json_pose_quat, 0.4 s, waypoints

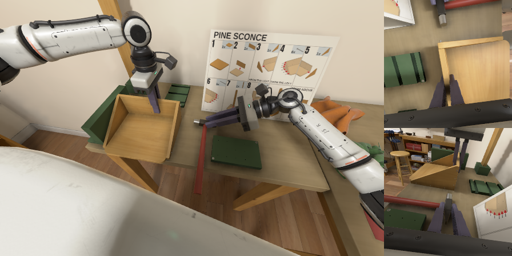R 476 75 28, -20 85 -49, 97 22 -1, 21. L 450 284 56, 0 1 -100, -99 -17 0, 10. Base. Head 20 52. Camera 141 25 414, 58 21 -79, 34 -94 0
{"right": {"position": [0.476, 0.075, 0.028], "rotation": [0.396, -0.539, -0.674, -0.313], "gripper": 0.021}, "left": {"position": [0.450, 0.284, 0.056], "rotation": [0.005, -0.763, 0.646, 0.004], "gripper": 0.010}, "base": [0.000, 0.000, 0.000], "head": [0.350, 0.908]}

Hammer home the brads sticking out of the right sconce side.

{"right": {"position": [0.476, 0.074, 0.024], "rotation": [0.393, -0.539, -0.675, -0.315], "gripper": 0.036}, "left": {"rotation": [0.005, -0.762, 0.647, -0.001], "gripper": 0.000}, "head": [0.348, 0.908]}
